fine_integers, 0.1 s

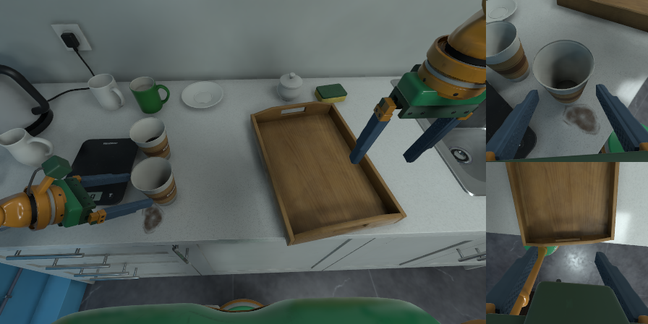R 333 -238 244, 0 0 -100, 0 -100 0, 80. L 361 225 101, 52 -53 -67, -71 -70 1, 80. Camera 124 -2 532, 58 -2 -82, -3 -100 0
33334,-23768,24400,31403,0,-22,8000,36106,22501,10132,24072,-10015,10729,8000

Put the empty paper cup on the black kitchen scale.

33357,-23728,24395,31406,-1,-16,8000,37657,21119,6109,24119,-10020,10723,8000
